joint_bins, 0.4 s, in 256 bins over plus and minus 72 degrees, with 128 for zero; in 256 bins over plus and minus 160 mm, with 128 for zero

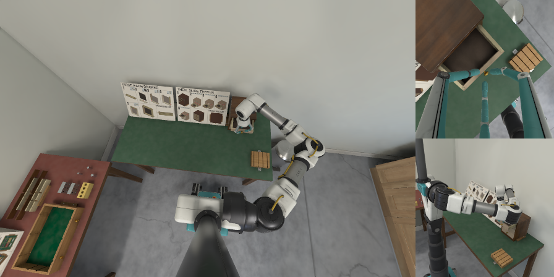R joints 77 42 -79 97 -110 97 38, 542 -184 226, 11 -16 -98, -96 -25 -6, 30, tips 0 -21 199, 19 10 199, -18 11 199. Torso joints 480. Base. Camera 37 -1 1181, 39 5 -92, 12 -99 0

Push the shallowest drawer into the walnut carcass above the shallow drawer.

128 137 120 156 105 113 112 44 128 128 128 128 128 128 128 128 128 128 128 128 128
